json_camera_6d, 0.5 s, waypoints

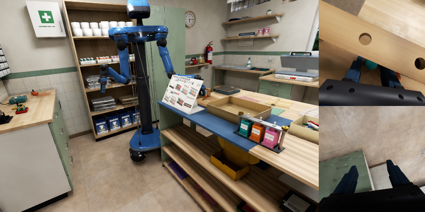R -529 -134 1450, -10 99 8, 48 12 -87, 69. L 473 -128 1712, 39 67 63, 70 22 -68, 43. Base. Camera 555, -5 -93 -36
{"right": {"position": [-0.529, -0.134, 1.450], "rotation": [0.873, 0.047, 0.485, 0.477, 0.122, -0.870], "gripper": 0.069}, "left": {"position": [0.473, -0.128, 1.712], "rotation": [0.597, -0.705, 0.383, 0.700, 0.224, -0.679], "gripper": 0.043}, "base": [0.000, 0.000, 0.000]}

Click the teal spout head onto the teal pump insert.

{"right": {"position": [-0.529, -0.134, 1.450], "rotation": [0.873, 0.047, 0.485, 0.477, 0.122, -0.870], "gripper": 0.069}, "left": {"position": [0.473, -0.129, 1.711], "rotation": [0.597, -0.705, 0.383, 0.699, 0.224, -0.679], "gripper": 0.000}, "base": [0.000, 0.000, 0.000]}
